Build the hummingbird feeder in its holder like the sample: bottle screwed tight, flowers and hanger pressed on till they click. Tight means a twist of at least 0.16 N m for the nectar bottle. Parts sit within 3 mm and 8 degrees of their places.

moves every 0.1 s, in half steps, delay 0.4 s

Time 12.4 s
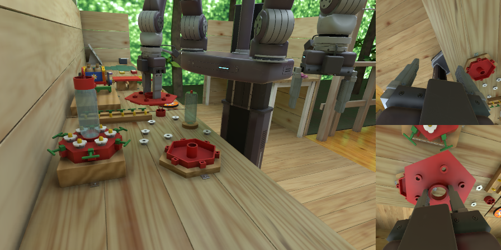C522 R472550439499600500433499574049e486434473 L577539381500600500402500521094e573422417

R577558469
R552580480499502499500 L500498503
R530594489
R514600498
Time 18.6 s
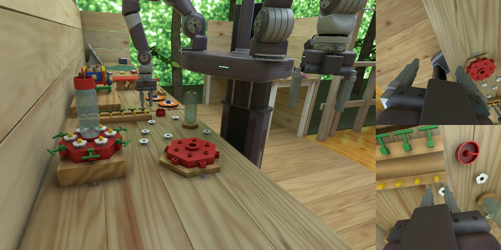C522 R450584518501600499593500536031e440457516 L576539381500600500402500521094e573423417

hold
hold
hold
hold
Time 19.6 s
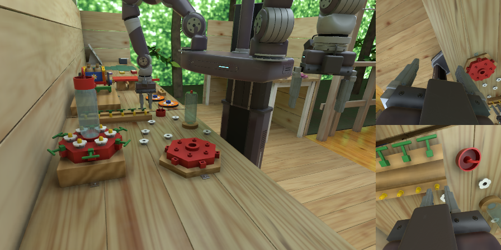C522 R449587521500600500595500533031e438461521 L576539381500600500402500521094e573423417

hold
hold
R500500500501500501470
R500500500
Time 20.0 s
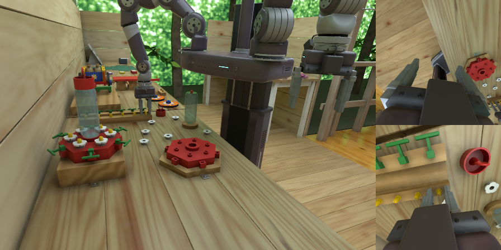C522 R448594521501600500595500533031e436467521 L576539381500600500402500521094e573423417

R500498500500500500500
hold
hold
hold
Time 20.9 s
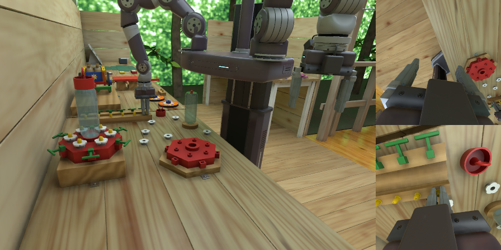C522 R448594521500600500595500533011e435468521 L576539381500600500402500521094e573423417

R513438472
R523446448500498500500
R534456421499496499500
R540472403499496499500
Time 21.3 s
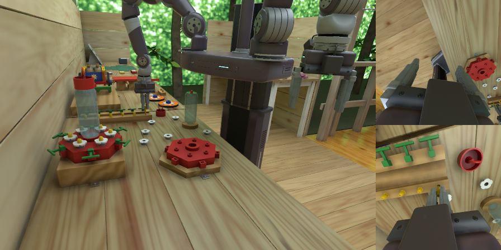C522 R448585520500600500595500532011e438461521 L576539381500600500402500521094e573423417

R542484396499496499500
R544494396499496499500
R546498398497494500500
R547500399497494500500
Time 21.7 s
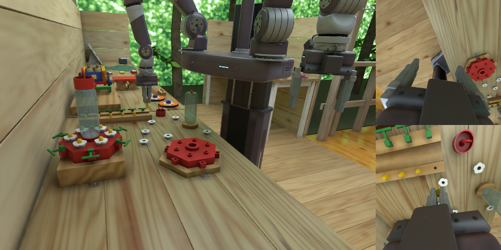C522 R453575508500600500594500534011e445449509 L577539381500600500402500521094e573423417

R550500400
R554500401499496499500
R555500403499494499500
R560500404499494499500
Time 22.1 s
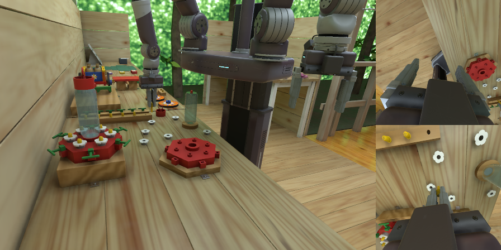C522 R462574486499600501593500537011e457447486 L576539381500600500402500521094e573423418

R561500406499494499500
R564500409499494499500
R566498412
R572496409499496501500
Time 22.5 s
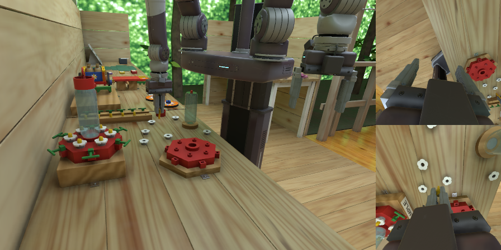C522 R473574465499600501591500540011e473447470 L577539381500600500402500521094e573423418

R576498414499494501500
R578500420499494499500
R580500418499496499500
R580504418499496499500
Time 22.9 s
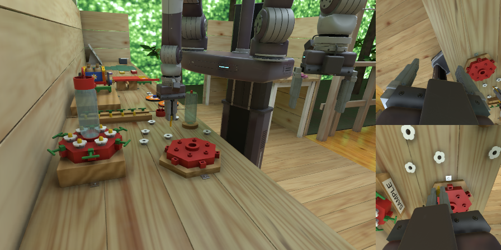C522 R487574446500600501590500543011e488448460 L577539381500600500402500521094e573423417

R578508422499496499500
R569514433
R556520445
R533524468
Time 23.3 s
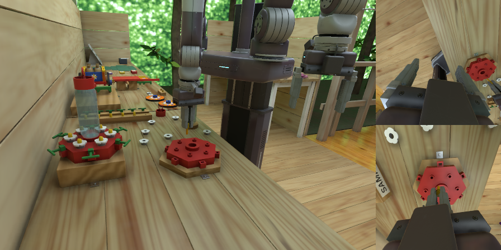C522 R503574429499600501588500547011e502451455 L577539381500600500402500521094e573422418

R516524485499498499500
R506516498
hold
hold
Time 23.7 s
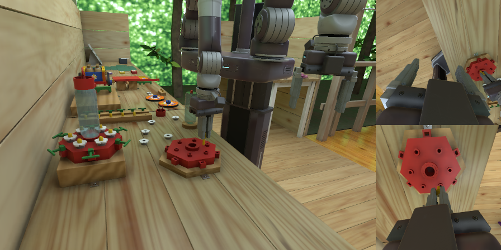C522 R516577416500600501588500548011e511459451 L577539381500600500402500521094e573422418

hold
hold
hold
hold
R500502503
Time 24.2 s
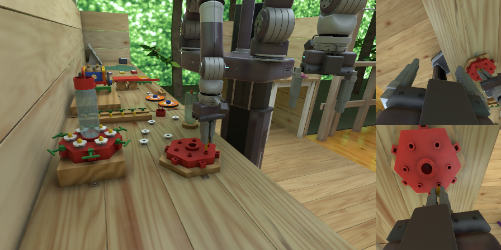C522 R517580415500600500587500549011e513462449 L577539381500600500402500521094e573422418

R501504504
hold
R501502504
R500508503
R500514503
R500510503
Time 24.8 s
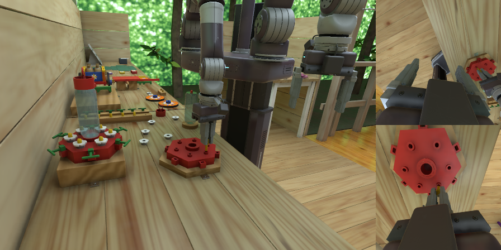C522 R517581415500600500587500549011e513463449 L577539381500600500402500521094e573422418

hold
hold
hold
R500512503
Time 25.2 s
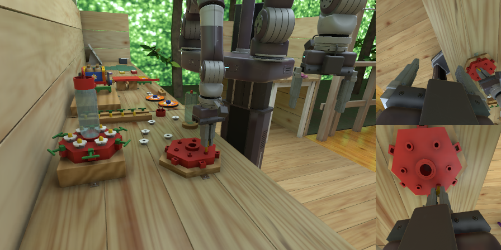C522 R517583415500600501587500549011e513464449 L577539381500600500402500521094e573422418

R500524503
R500526503
R500520503
hold
R500502503
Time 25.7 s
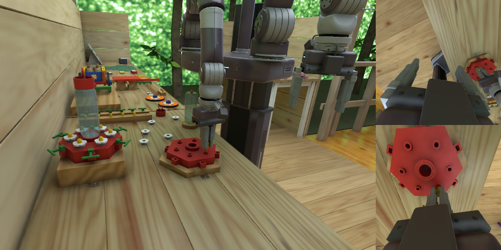C522 R517585415500600500587500549011e513466448 L577539381500600500402500521094e573422418

hold
hold
R500502503500500500512
hold
hold
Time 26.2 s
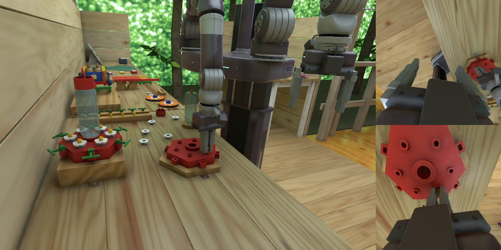C522 R517588415500600500587500549011e513469447 L577539381500600500402500521094e573422418

hold
R500494503
R500488503
R500480503
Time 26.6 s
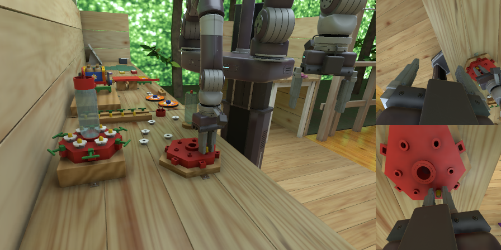C522 R517589415500600500587500549023e513470447 L577539381500600500402500521094e573423418

R500476503
R493472507
R481472517
R463472533500502500508
R442478552
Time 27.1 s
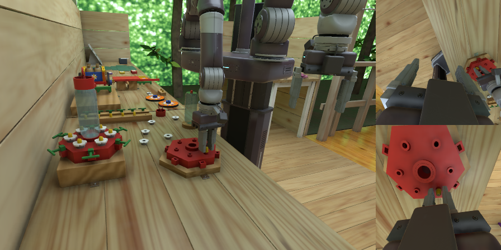C522 R517587415500600500587500549023e513468448 L577539381500600500402500521094e573422418

R425484566500504500500
R416492574
R413496577500504500500
R413498580501504501500
